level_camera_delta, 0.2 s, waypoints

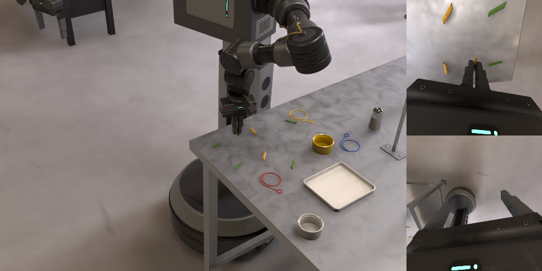R -530 784 1635, 0 100 0, -78 0 62, 110. L 102 1019 1364, 0 100 1, -98 0 -20, 6. Base. Camera 1087, -1 61 79, 100 1 0

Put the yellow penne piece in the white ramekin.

R499500500 L499500500500500500501 B500500500
